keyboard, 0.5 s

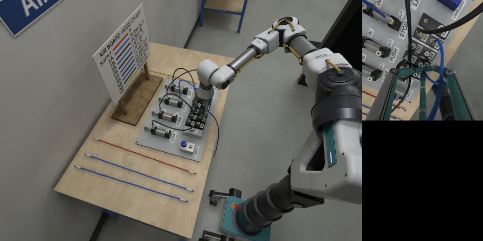R 109 886 653, 0 100 0, 94 0 -33, 3, tips 0 -4 199, 6 5 200, -9 7 200. Base. Camera 1841, 0 83 56, 100 1 0

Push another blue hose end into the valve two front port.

> a5 f4 w3 x3
